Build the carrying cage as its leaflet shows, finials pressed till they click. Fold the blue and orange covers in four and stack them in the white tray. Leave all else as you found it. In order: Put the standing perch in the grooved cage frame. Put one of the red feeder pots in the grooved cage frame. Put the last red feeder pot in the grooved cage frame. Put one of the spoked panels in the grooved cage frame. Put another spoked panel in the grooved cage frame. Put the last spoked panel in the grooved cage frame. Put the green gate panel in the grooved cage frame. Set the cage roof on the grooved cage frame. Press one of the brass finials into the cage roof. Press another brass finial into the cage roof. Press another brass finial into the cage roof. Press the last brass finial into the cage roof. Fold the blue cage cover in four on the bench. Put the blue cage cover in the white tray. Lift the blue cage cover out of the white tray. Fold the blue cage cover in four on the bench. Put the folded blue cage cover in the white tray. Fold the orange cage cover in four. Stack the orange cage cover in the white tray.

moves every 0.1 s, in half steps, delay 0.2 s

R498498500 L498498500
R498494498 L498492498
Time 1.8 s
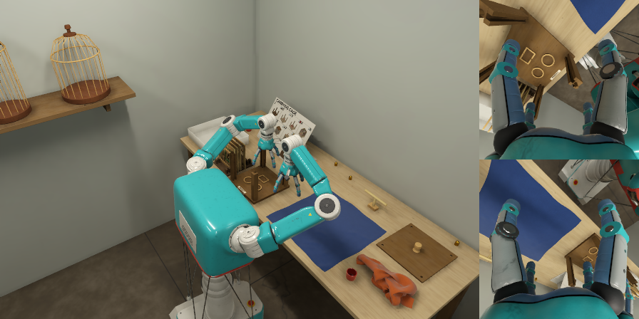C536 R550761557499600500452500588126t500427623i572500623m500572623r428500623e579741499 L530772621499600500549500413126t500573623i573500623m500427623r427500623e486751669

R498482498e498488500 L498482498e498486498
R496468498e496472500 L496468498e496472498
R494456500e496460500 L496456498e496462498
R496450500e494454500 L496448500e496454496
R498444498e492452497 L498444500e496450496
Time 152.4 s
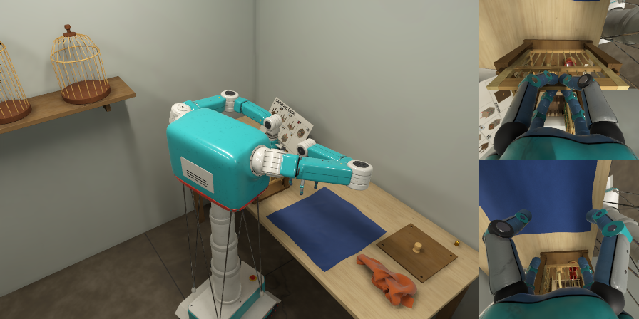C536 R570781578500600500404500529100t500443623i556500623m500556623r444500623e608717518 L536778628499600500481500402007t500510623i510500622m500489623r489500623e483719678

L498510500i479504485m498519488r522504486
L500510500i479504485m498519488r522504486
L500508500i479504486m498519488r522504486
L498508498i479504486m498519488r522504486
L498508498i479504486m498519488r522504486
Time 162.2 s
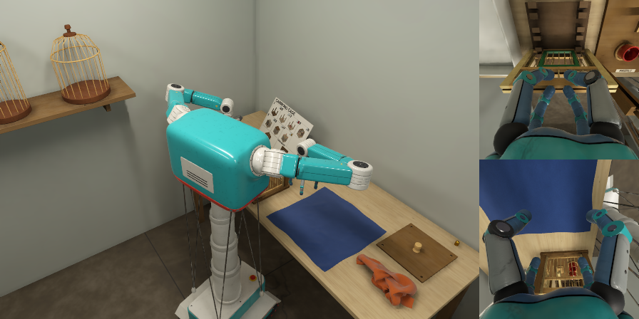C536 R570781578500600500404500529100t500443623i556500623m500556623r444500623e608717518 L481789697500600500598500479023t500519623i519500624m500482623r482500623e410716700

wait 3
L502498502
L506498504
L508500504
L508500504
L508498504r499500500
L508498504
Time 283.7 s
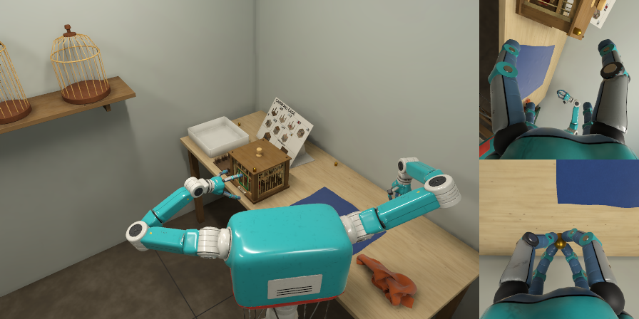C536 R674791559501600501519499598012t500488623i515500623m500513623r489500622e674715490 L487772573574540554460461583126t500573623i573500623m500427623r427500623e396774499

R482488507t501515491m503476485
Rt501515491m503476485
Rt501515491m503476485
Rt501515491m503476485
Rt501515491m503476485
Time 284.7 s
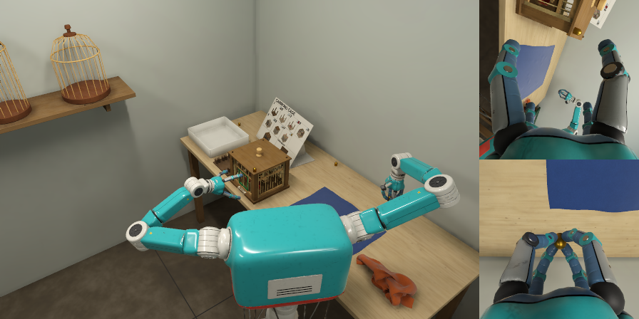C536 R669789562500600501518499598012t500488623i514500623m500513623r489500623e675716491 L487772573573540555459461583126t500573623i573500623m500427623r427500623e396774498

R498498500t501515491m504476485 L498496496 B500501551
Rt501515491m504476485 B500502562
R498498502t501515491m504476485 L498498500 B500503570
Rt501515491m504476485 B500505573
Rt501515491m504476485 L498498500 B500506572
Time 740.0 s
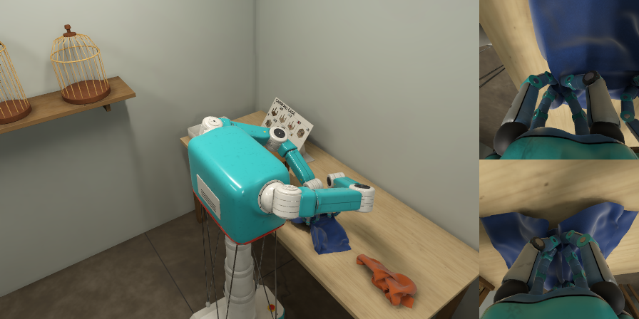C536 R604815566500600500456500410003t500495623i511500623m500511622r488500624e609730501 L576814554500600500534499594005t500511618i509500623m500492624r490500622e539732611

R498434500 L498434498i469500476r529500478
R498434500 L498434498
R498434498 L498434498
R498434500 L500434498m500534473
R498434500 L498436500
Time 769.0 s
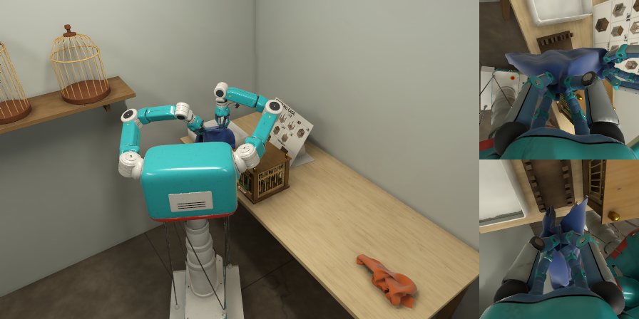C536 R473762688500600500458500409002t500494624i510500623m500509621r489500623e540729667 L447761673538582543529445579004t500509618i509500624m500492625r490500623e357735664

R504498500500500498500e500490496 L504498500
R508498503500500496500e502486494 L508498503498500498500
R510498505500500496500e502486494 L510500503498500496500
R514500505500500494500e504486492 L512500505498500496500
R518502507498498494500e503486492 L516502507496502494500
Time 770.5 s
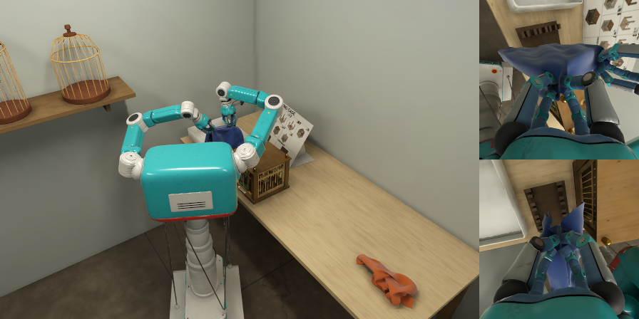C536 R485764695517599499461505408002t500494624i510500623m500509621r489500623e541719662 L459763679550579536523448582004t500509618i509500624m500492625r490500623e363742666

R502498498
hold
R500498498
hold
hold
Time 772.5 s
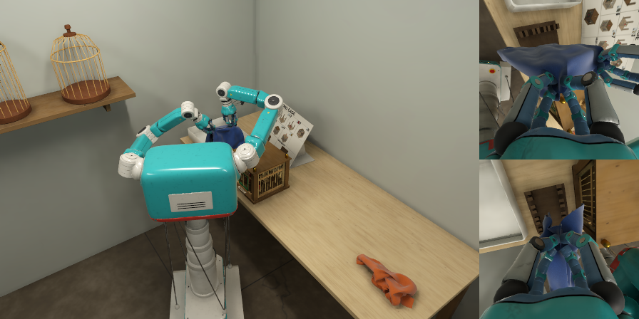C536 R486764695517598499461505408002t500494624i510500623m500509621r489500623e541718662 L459763680550579536523448582004t500509618i509500624m500492625r490500623e372762666

B520501536
B527502551
R496498504498498500500 B534503560
L496498500 B540505562
B542507562
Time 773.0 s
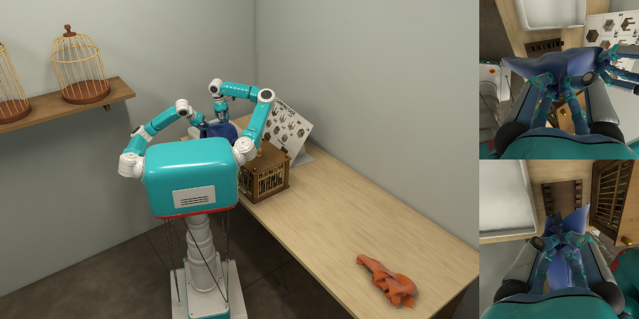C536 R467764712517599501476505403002t500494624i510500623m500509621r489500623e527718689 L444763693544579543510448585004t500509618i509500624m500492625r490500623e359762667

B542509559
B541511549
R502498498 B537513539
B530515530
B523516518
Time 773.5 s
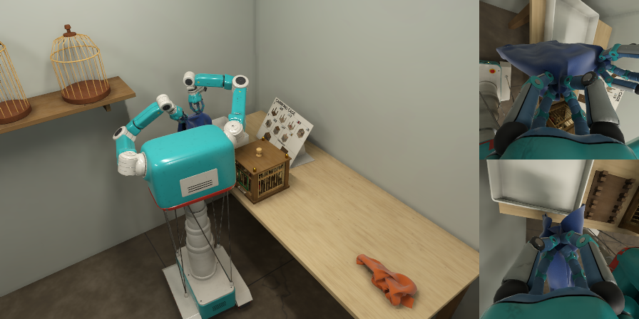C536 R428764739516599505504505400002t500494624i510500623m500509621r489500623e492718732 L411763714531579553487448584004t500509618i509500624m500492625r490500623e337762665

R506494494502500500500 L506494494 B514518503
R506494494 B506519487
B504520477
R504496496 B509519471
B517518455
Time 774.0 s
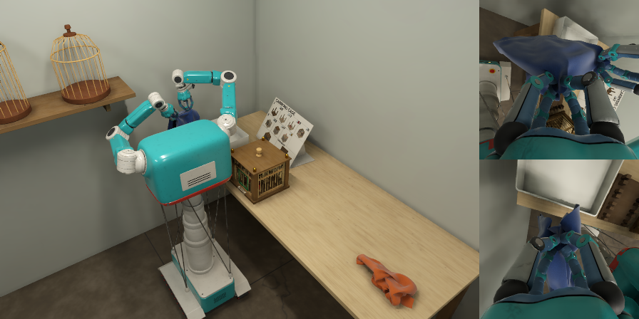C536 R419764745516598507509505401002t500494624i510500623m500509621r489500623e482718742 L403763719528579555482448584003t500509618i509500624m500492625r490500623e331762667

R498502504 B525516432
R506500502 L504500502 B530514414
R506498500500502500500 L506498500 B535511405
B538508401
R500498502 B540505398
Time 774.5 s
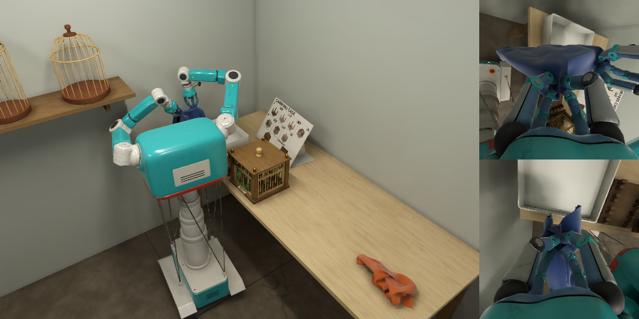C536 R429764756517598504494506400002t500494624i510500623m500509621r489500623e491718744 L409763733536579550494448585004t500509618i509500624m500492625r490500623e331762692

L502498500 B539502398
B537498409
B533495429
B527492450
B521490471
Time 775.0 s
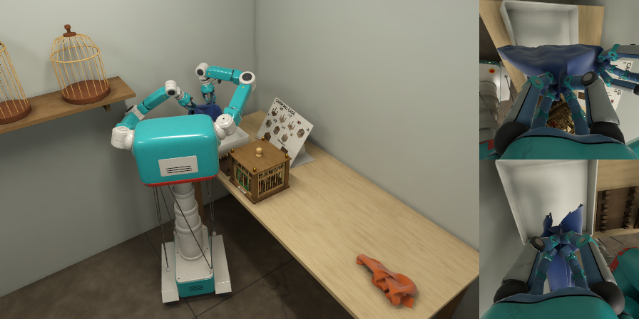C536 R457764766518598499463505407002t500494624i510500623m500509621r489500623e513718735 L431763750549579537521448583004t500509618i509500624m500492625r490500623e344762735

R498496498 L498496496 B513488494
R494496498 L494496498
hold
hold
hold
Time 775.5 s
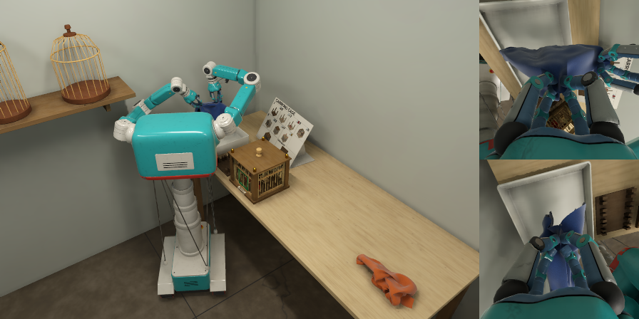C536 R461764769518598498459505409002t500494624i510500623m500509621r489500623e515718735 L434763755551579534525448582004t500509618i509500624m500492625r490500623e347762744

hold
hold
hold
hold
hold
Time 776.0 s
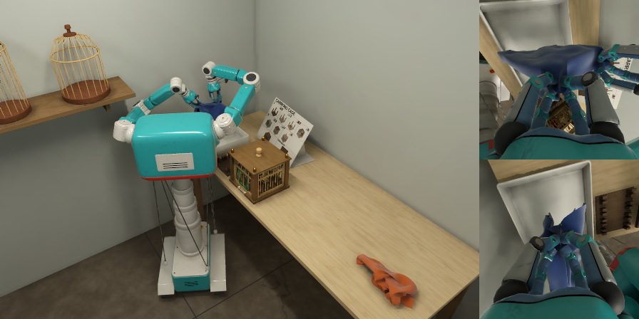C536 R462764769518598498458505409002t500494624i510500623m500509621r489500623e515718734 L435763755552579534525448582004t500509618i509500624m500492625r490500623e347762744

hold
B500500500
hold
hold
hold
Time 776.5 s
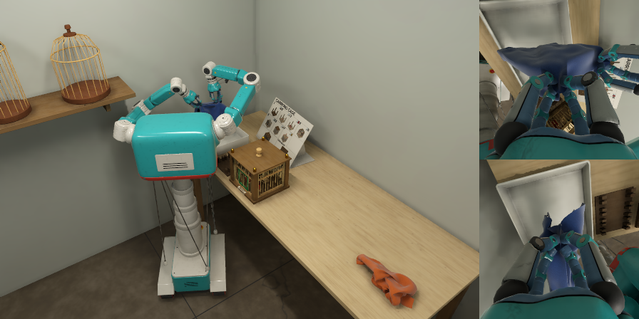C536 R462764768518598498458505409002t500494624i510500623m500509621r489500623e516718734 L435763754552579534526448582004t500509618i509500624m500492625r490500623e347762743

hold
hold
R498496496
hold
hold
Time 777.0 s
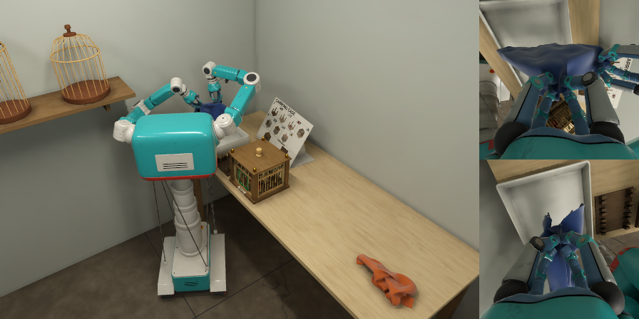C536 R462764769518598498458505409002t500494624i510500623m500509621r489500623e515718734 L435763754552579534526448582004t500509618i509500624m500492625r490500623e347762744

hold
hold
hold
hold
hold
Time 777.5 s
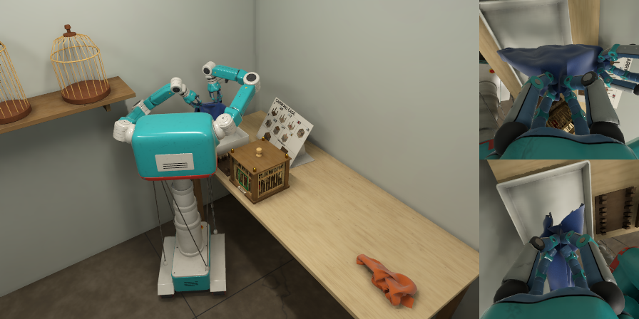C536 R462764769518598498458505409002t500494624i510500623m500509621r489500623e515718734 L435763755552579534526448582004t500509618i509500624m500492625r490500623e347762744

hold
hold
hold
hold
hold
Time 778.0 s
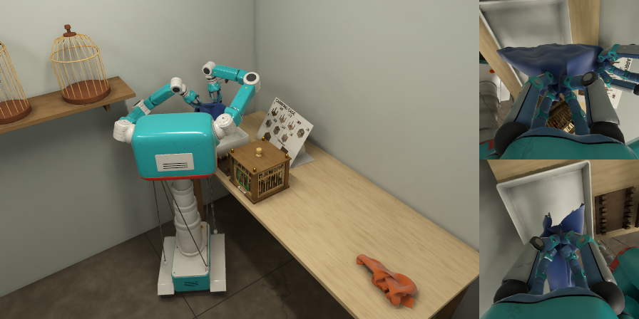C536 R462764769518598498458505409002t500494624i510500623m500509621r489500623e515718734 L435763755552579534526448582004t500509618i509500624m500492625r490500623e347762744

hold
hold
hold
hold
R504498498 L502498498
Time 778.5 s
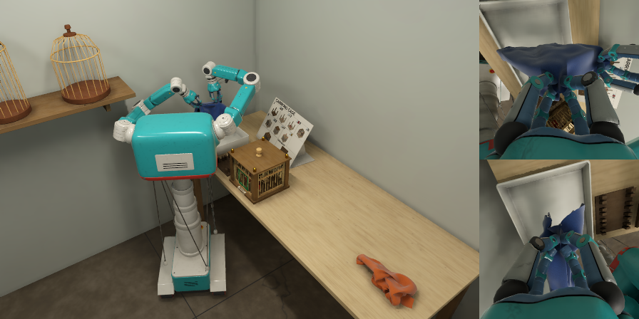C536 R462764769518598498458505409002t500494624i510500623m500509621r489500623e515718734 L435763755552579534526448582004t500509618i509500624m500492625r490500623e347762744

R506498498 L506498496498500500500
R512498497498500500500 L512498495496500500500
R518498495 L518498495492498499500
R524500496498498500500 L524500496490498499500
R528502496496498498500 L531500492488500497500
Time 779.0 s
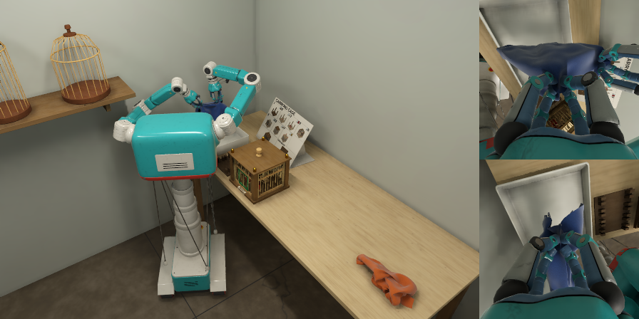C536 R464764769518598497458504409002t500494624i510500623m500509621r489500623e517719733 L437764754551580531525451583004t500509618i509500624m500492625r490500623e350762744

R535504492 L537504490486500497500
R539508490496500500500 L541506489484498497500
R543510489494498500500 L545510485482498499500
R543514485492498497500 L545512483480498499500
R539516480492498497500 L541514481476498496500
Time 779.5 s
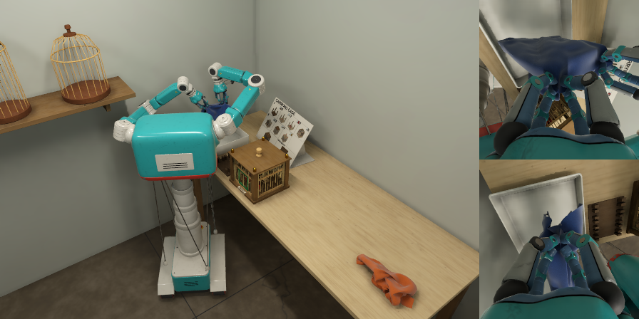C536 R474766767519598493459501409002t500494624i510500623m500509621r489500623e524721730 L447766752552583521523463590004t500509618i509500624m500492625r490500623e358761742

R538518476494498498500 L540518476476498496500
R532520472494498500500 L534522470478500497500
R526524470492500499500 L528524468482502497500
R522528469492500499500 L524526469484502499500
R522528469494500500500 L522528469486504499500
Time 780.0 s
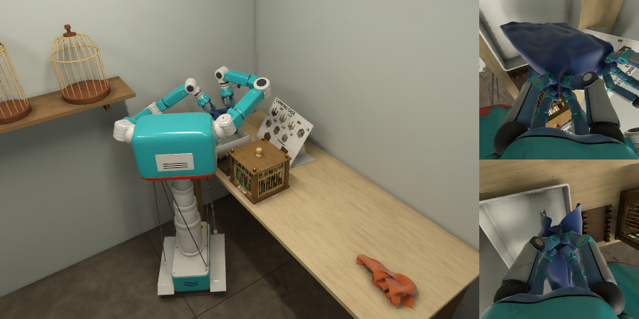C536 R483772761520597487461495408002t500494624i510500623m500509621r489500623e531724725 L457772745555584504522481596004t500509618i509500624m500492625r490500623e366765739

R520528469494502502500 L520528469488504499500
R516528471494502502500 L516528473488504499500
R513526477 L513526477490504499500e500508498
R511522481496500500500 L511522481492502499500e498504500
R509516483 L507516482494502500500
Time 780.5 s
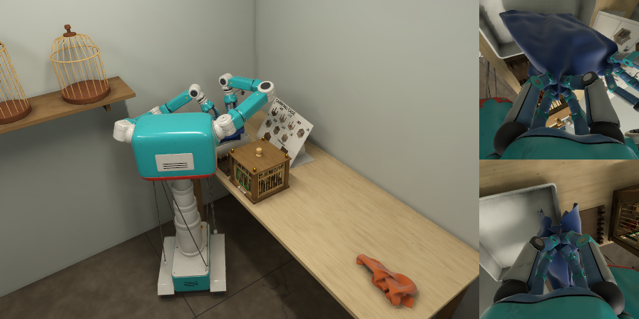C536 R488780753519596482460491409002t500494624i510500623m500509621r489500623e536727720 L462780737555583493525492596004t500509618i509500624m500492625r490500623e369770737

R505512484498500500500 L505512484494502500500
R505506490 L505508490
R502504494 L502504494498500500500e496494504
L500500496
hold
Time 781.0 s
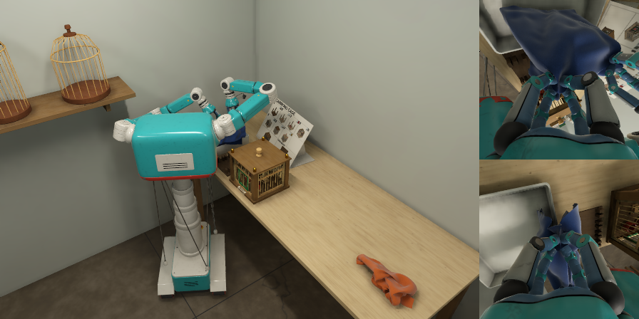C536 R490784750519596480460489409002t500494624i510500623m500509621r489500623e538728719 L464783734555583488526496596004t500509618i509500624m500492625r490500623e369771737

hold
hold
hold
hold
hold
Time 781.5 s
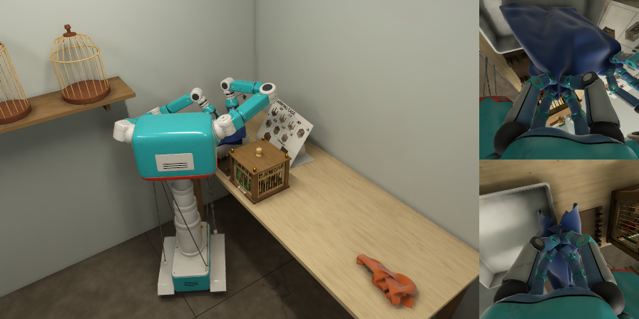C536 R490784750519596480460489409002t500494624i510500623m500509621r489500623e538728719 L464783734555583489526496596004t500509618i509500624m500492625r490500623e369771737

hold
hold
hold
hold
hold
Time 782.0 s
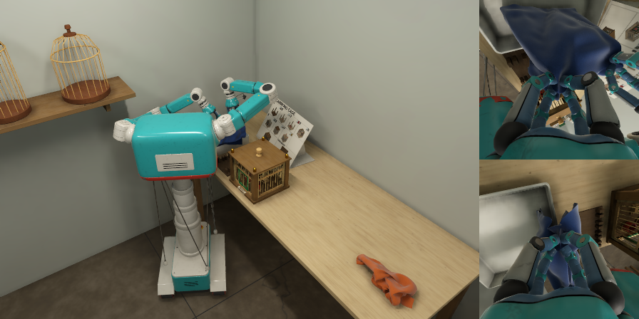C536 R490784750519596480460489409002t500494624i510500623m500509621r489500623e538728719 L464783734555583489526496596004t500509618i509500624m500492625r490500623e369771737

R498512502 L498514504500500502500
R496526506 L493528510502500506500
R493530510502500502500 L489530515502500506500
R491524513 L487524517502500506500
R489518517504500502500 L487518519503500508500
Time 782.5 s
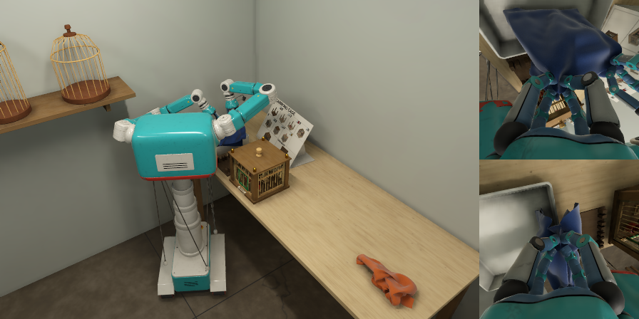C536 R489790752519596480460489409002t500494624i510500623m500509621r489500623e538730720 L462789737552585489526496596004t500509618i509500624m500492625r490500623e368772737

R485514521504500504500 L485514523505500510500
R482510525504500504500e485498517 L482510527505500510500
R480508529506500504500e483500519 L480508529503498510500
R478506531506500504500 L480506527503498510500
R480510529504500506500 L482508527505500510500
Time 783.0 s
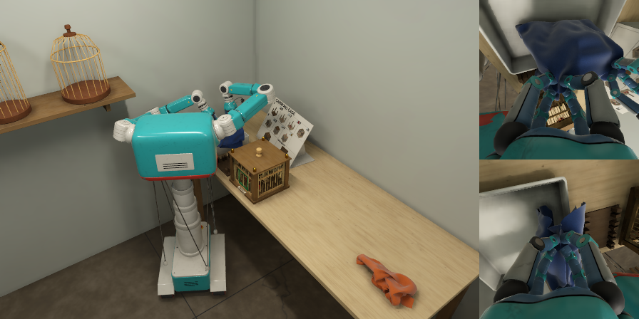C536 R484793758516597483461491409002t500494624i510500623m500509621r489500623e535731725 L458793744545589492526495596004t500509618i509500624m500492625r490500623e366770738

R482510527504500506500 L482512527505500510500
R482512525504500506500 L482514525505500510500
R482514525506500506500 L482514525505500510500
R484516525506500506500 L482514525505500510500
R484516525 L485516523503498508500
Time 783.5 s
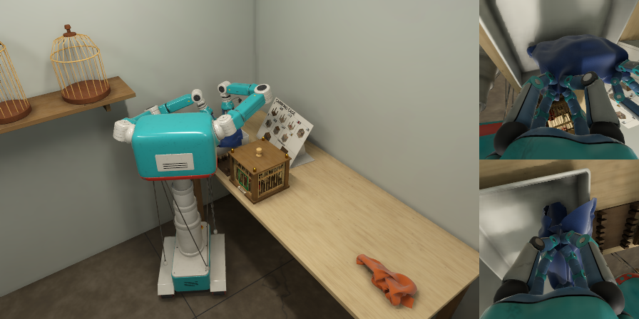C536 R479797766510599487461492408002t500494624i510500623m500509621r489500623e531734729 L453797751536593496526494596004t500509618i509500624m500492625r490500623e365768739

R485516523504502504500 L485516523503498508500
R485518523506502504500 L485518523505498508500
R485520523506500504500 L485518521505500508500
R485520521506500504500 L485520521503500508500
R487518519506500502500 L485520521504500506500
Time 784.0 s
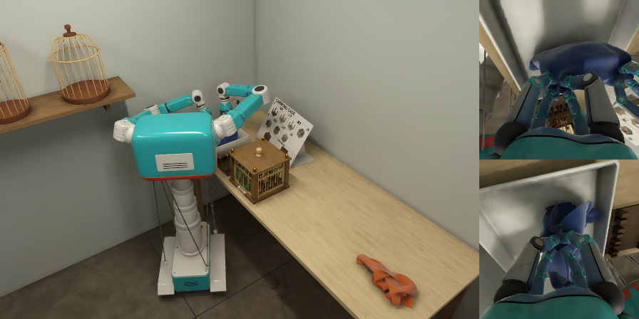C536 R475803773506599490461494408002t500494624i510500623m500509621r489500623e528738733 L448802758529596500526492596004t500509618i509500624m500492625r490500623e364768739

R493510512 L491512511504500504500
hold
R500498498
hold
hold
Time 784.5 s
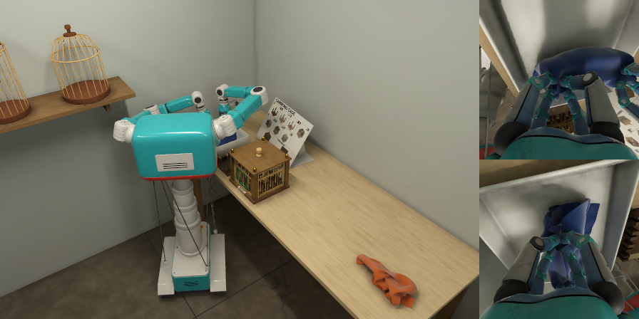C536 R473806776505600493461495408002t500494624i510500623m500509621r489500623e526740735 L446805761525597502526491596004t500509618i509500624m500492625r490500623e364768740

hold
R500486498 L500488496
R500476496 L502478496500500498500
R500472496 L502474496
R500472496498500500500 L502474494500500498500
R500472498 L502474494500500498500
